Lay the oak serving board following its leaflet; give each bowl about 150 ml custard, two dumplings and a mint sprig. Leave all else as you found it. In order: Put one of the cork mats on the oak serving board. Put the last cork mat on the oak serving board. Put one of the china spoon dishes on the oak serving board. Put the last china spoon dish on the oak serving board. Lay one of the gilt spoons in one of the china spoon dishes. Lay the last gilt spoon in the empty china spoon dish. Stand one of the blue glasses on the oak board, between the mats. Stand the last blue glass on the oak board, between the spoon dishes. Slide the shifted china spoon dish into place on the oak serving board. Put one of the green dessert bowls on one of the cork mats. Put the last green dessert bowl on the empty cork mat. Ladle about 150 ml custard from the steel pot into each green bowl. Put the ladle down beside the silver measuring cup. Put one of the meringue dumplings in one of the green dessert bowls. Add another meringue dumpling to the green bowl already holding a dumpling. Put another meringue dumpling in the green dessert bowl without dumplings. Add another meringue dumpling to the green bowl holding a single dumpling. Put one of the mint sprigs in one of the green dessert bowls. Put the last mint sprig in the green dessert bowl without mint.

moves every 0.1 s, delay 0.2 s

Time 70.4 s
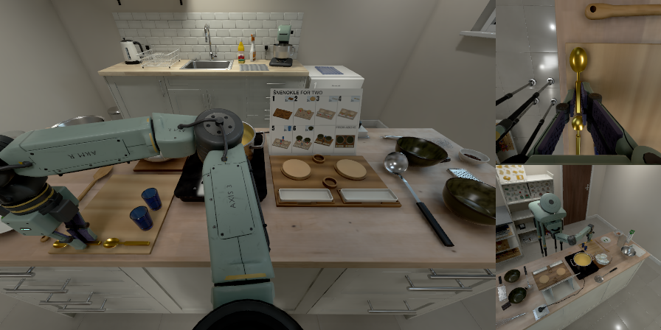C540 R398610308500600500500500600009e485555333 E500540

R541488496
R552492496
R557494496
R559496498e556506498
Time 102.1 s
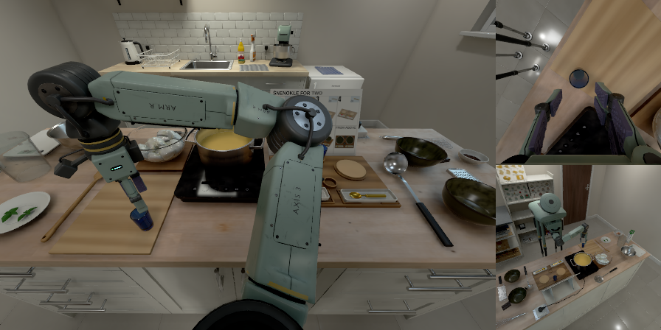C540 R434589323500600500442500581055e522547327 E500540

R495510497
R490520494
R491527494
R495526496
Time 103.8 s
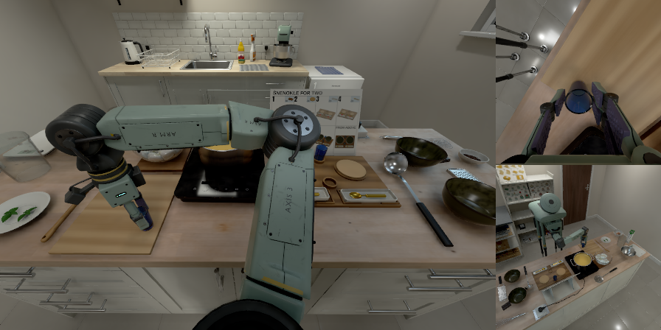C540 R430604321500600500442500581039e520552330 E500540

hold
hold
R501496501
R502489501
R511484502
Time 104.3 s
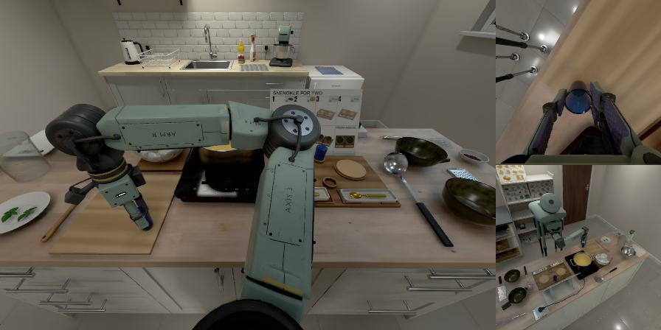C540 R430604321500600500441500581039e520552330 E500540

R524483504
R539483507
R549485509
R555487510
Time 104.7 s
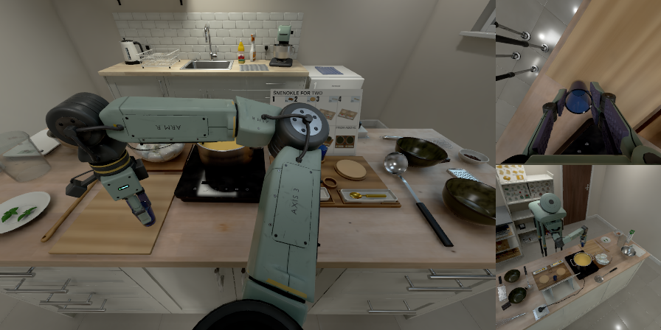C540 R437598322500600500441499581039e529551327 E500540

R557489512
R557490512
R558491514e547500464
R558492515e544495459
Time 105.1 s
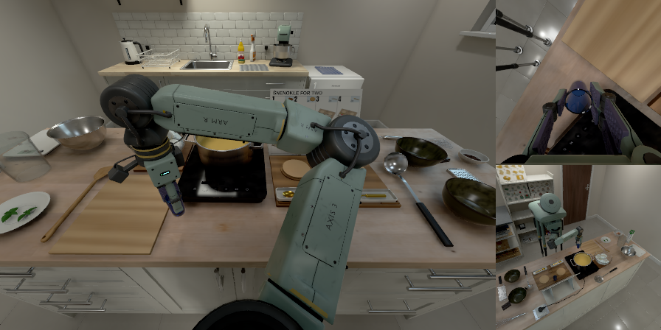C540 R459593326499600500442499581039e549556318 E500540

R557493515e540492456
R556494516e535498459
R557495517e529494457
R556497517e525500462
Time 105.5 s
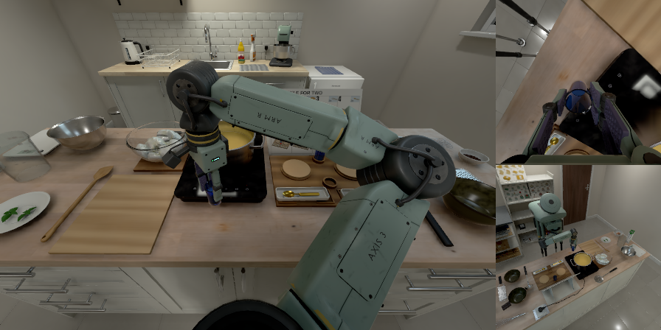C540 R483590332499600500441500581039e566554300 E500540

R557498517e521499463
R556499518e518499465
R556500518e514500470
R556501519e510495471
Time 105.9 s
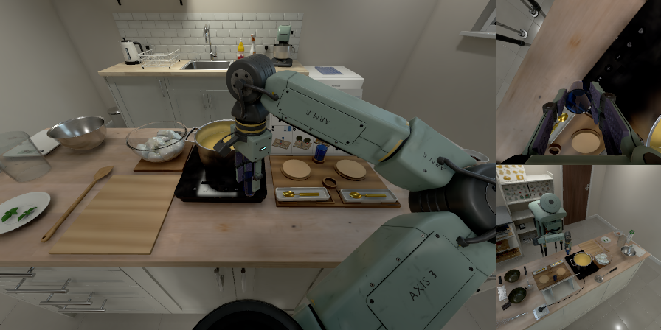C540 R506588339499600500441500581039e576554284 E500540

R556503519e508498476
R556502519e507504484
R557503519
R555504519e504502490
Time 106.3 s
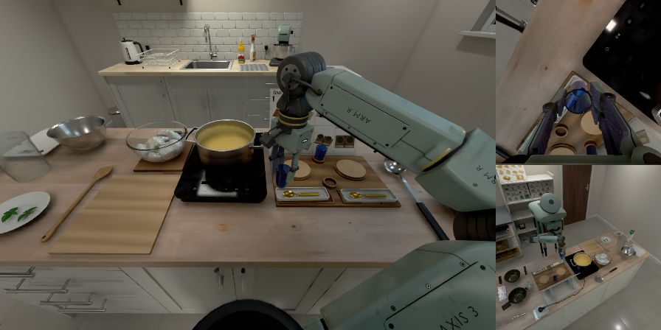C540 R530589347499600500441500581039e580554275 E500540

R556505519e501495491
R553504518e500496495
R548505517
R538507514
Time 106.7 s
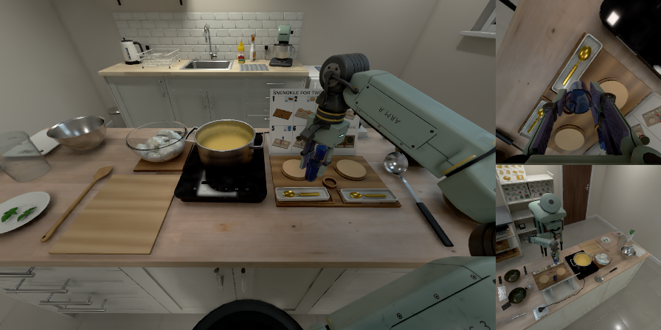C540 R553591354499600500441500581039e581555272 E500540

R527508511
R517510507
R506512503
R501511501
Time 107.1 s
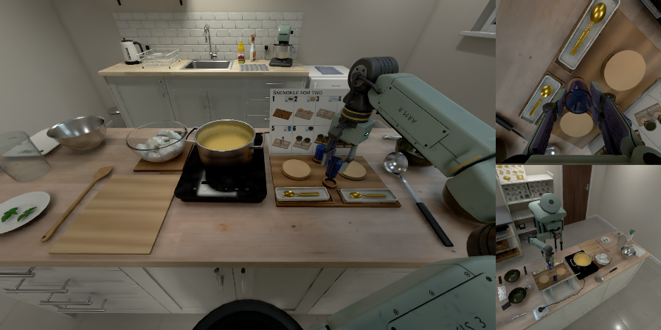C540 R568593359499600500442500581039e581557273 E500540

R499508500
R499504500
hold
hold
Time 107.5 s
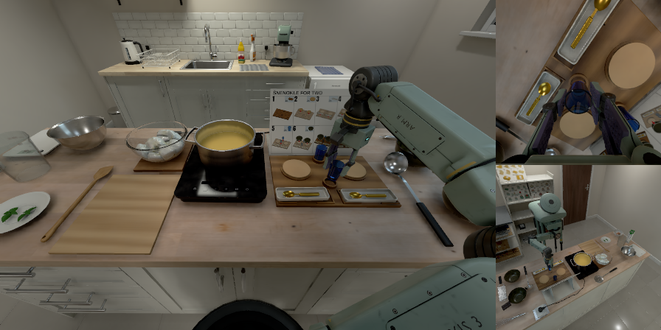C540 R569597359500600500442500581039e582559273 E500540

R499505500502500497500
R498509499504500495500
R499508499503500496500
R500505499
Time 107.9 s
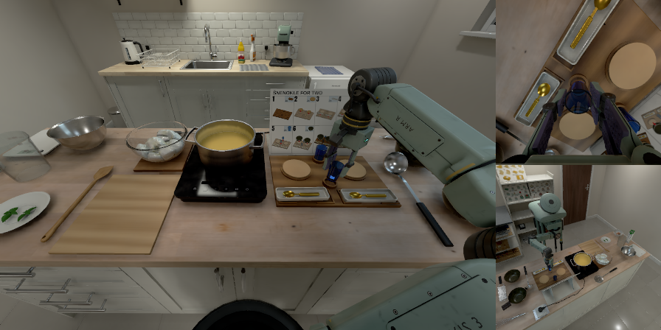C540 R568599359503600502441500581039e583559271 E500540

R499503499
R498502498
R498502499499500502500
R500505501498500503500
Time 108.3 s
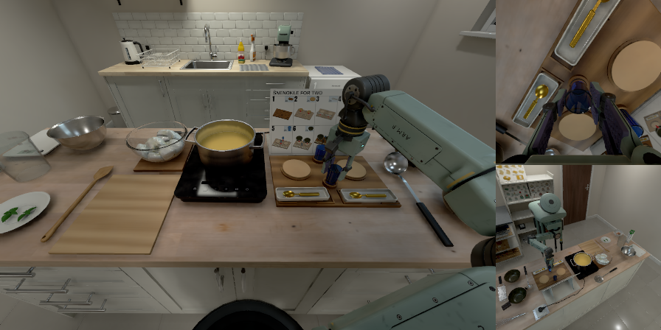C540 R568601359505600504442500581039e583560270 E500540

R502508502497500504500
R502508502498500503500
R501505501
hold
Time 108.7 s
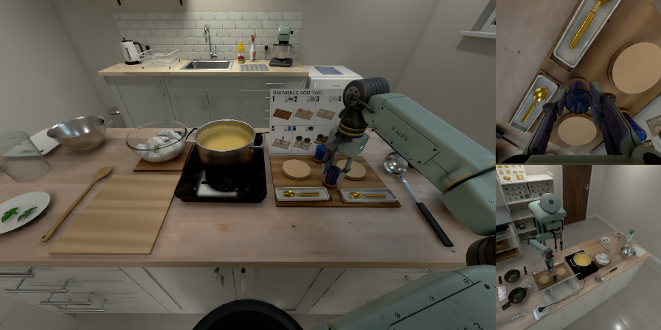C540 R568603359501600501442500581039e583562272 E500540

hold
R500502500500500500517
hold
hold
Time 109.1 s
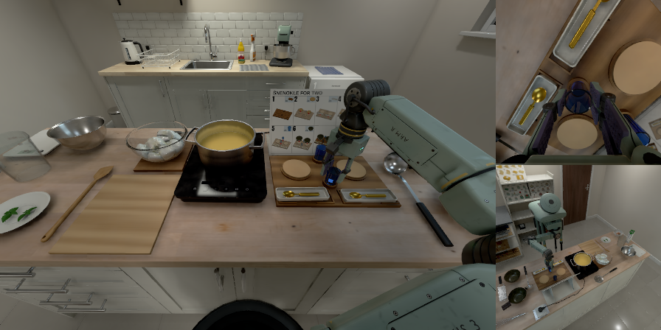C540 R568604359500600500442500581040e583562272 E500540

hold
hold
hold
R500493500
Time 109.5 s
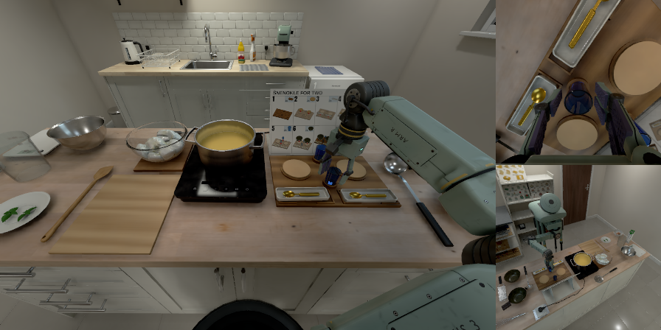C540 R568604359500600500442500581056e583562272 E500540

R500482500
R499475499
R497475498500501500500
R489480495500506500500
R477488491500512500500
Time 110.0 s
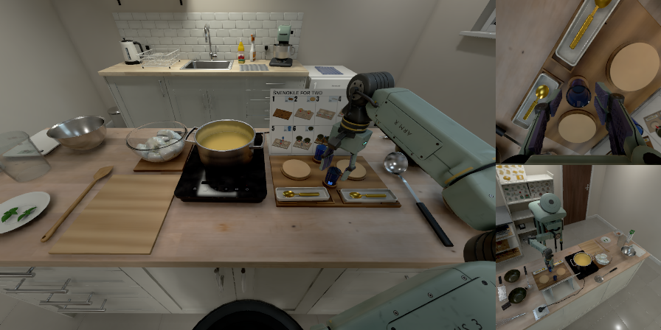C540 R568597359500600501442500581056e582558272 E500540

R469494487500516500500
R466498485500519500500
R466500485499520501500
R466500486499520501500
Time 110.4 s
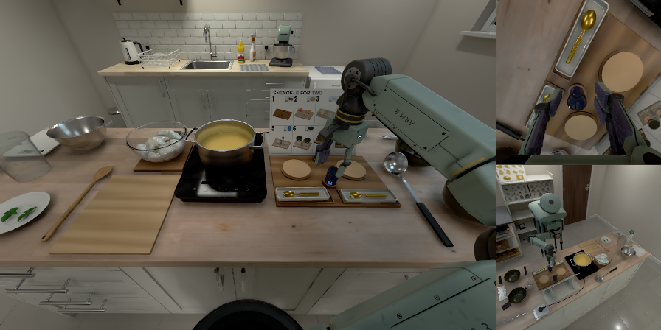C540 R558592355501600501457499590056e581554270 E500540

R467499486500519501500
R467497485500518501500e494483493
R472498487500515500500e496489497
R478500490500511500500e501503503
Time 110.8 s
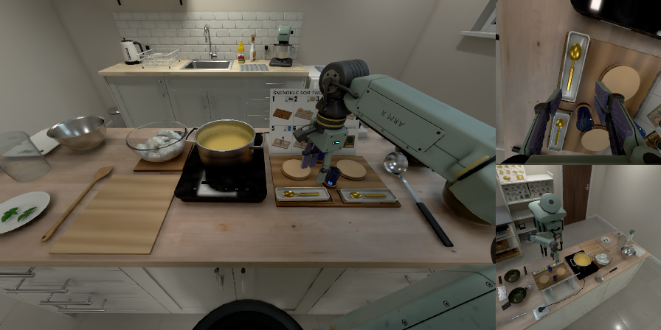C540 R545592349501600501484499599056e579549267 E500540

R487503494500507501500e504512506
R493505497
R497504499
hold
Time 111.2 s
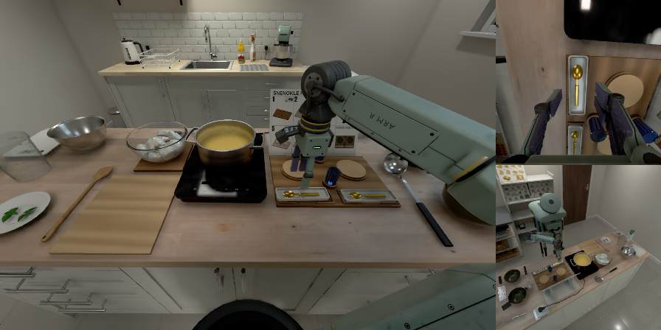C540 R536593345501600501498499600056e580551268 E500540

hold
hold
R501511500
R501522500
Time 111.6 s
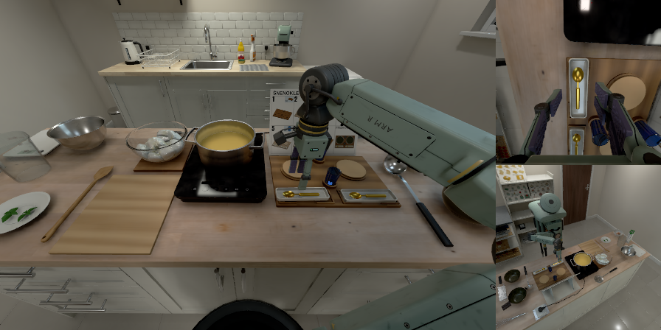C540 R536593345500600501498499600056e580551268 E500540

R501530501
R500529501
R500524500
R500516500
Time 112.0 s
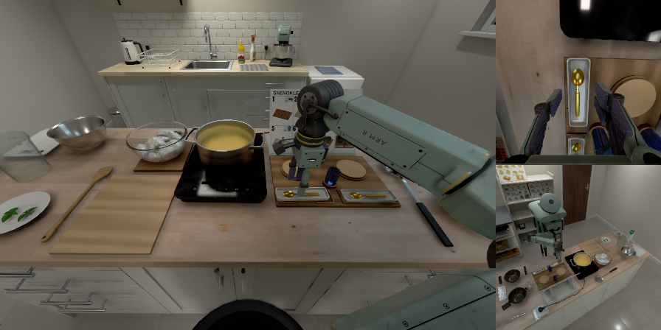C540 R536604345500600500498500600056e582556268 E500540

R500508500500500500500
R500505500
hold
R500501500
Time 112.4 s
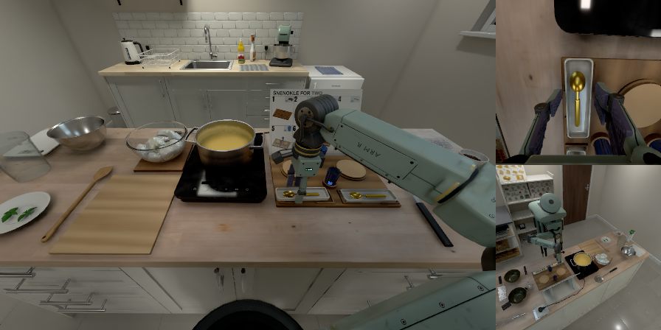C540 R536609345500600500498500600056e583558268 E500540

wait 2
R500500500500500500460
R500500500500500500460
R500500500500500500460
R500500500500500500460
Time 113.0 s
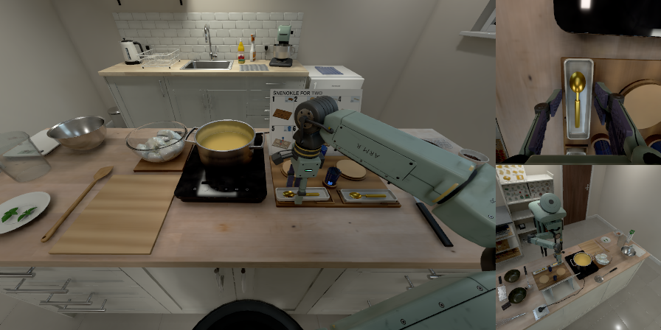C540 R536609345500600500498500600052e583558268 E500540

R500500500500500500490
R500500500500500500490
R500500500500500500490
hold
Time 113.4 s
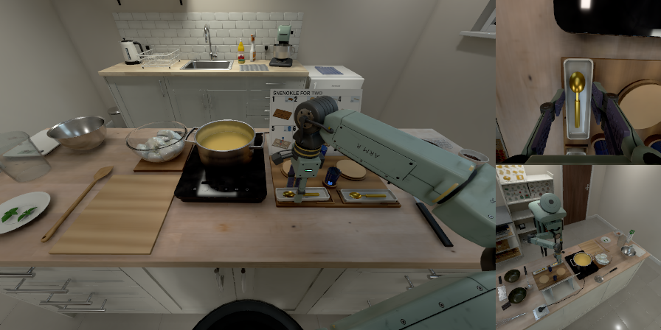C540 R536609345500600500498500600044e583558268 E500540

R501498500
R502494500
R504492500500501500500
R506494500500502500500
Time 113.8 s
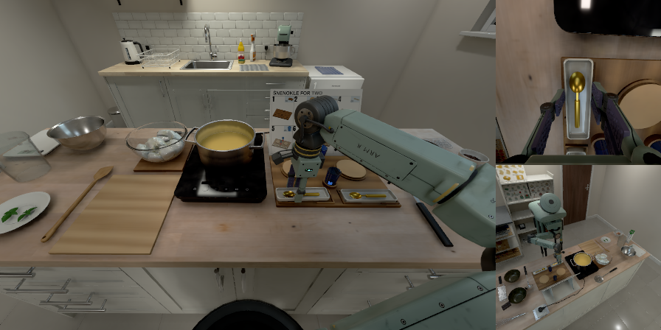C540 R537608345500600500498500600044e583558268 E500540

R507496500
R505498501
R503499501
hold
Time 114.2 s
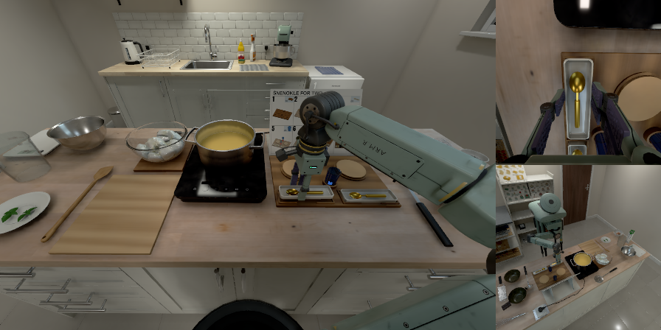C540 R539606345500600500500500600044e583557267 E500540

hold
hold
R500502500503501498500
R501504500505501497500
R501505499504500498500
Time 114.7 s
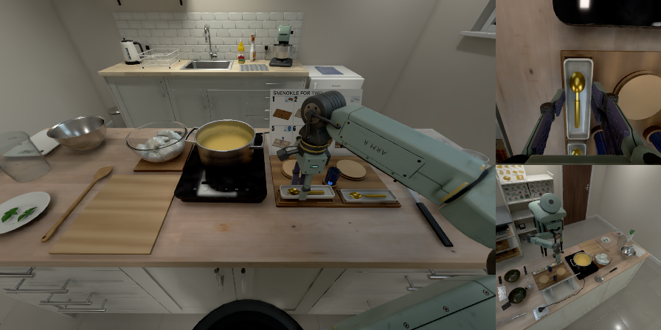C540 R539606346500600501500499600044e583557267 E500540

R500505499502500500500
R498504498
R496502497
R497501498498500501500
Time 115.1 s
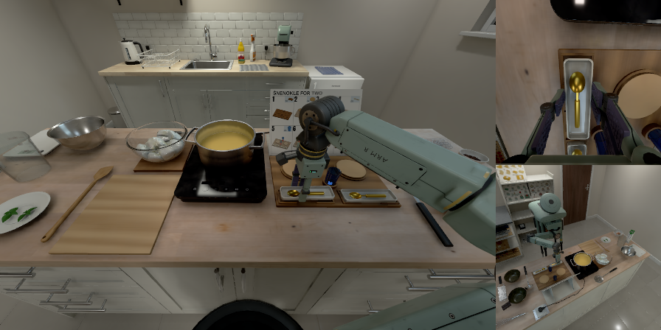C540 R539609345502600506501494600044e584558264 E500540

R499502500497500501500
R501504501496500501500
R502505501497500501500
hold
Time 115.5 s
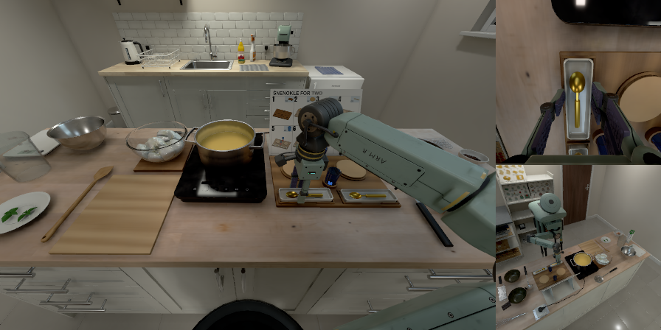C540 R538609345501600503501497600044e583559266 E500540

hold
hold
R500501500500500500513
hold
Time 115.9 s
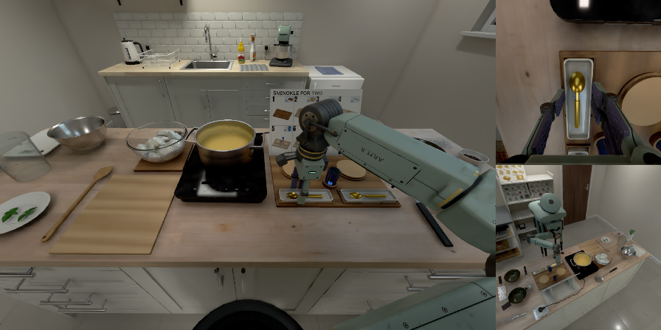C540 R539610345500600501501499600044e584559267 E500540

hold
hold
hold
hold
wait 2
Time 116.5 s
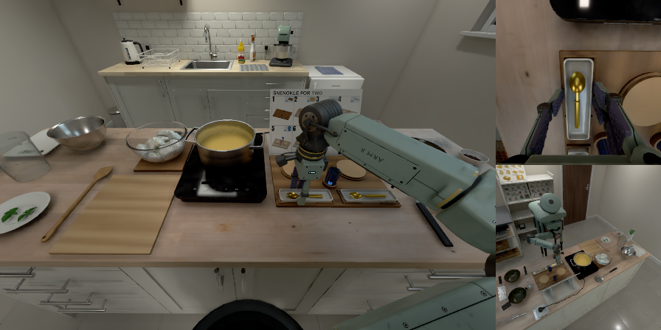C540 R539611345500600501501499600057e584559267 E500540

R501494501
R501485501
R507475503501501500500
R518470506502503499500
